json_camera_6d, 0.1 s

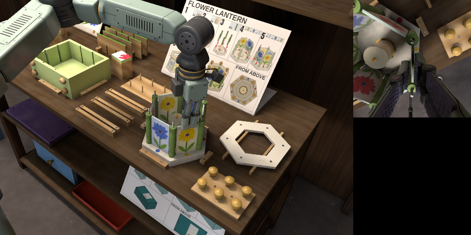R 30 9 861, -4 76 64, 37 61 -70, 8. Camera 701, 4 -77 -64
{"arm": {"position": [0.030, 0.009, 0.861], "rotation": [0.927, -0.214, 0.309, 0.374, 0.608, -0.701], "gripper": 0.008}}

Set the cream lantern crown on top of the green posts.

{"arm": {"position": [0.031, -0.007, 0.848], "rotation": [0.927, -0.213, 0.310, 0.374, 0.608, -0.700], "gripper": 0.009}}
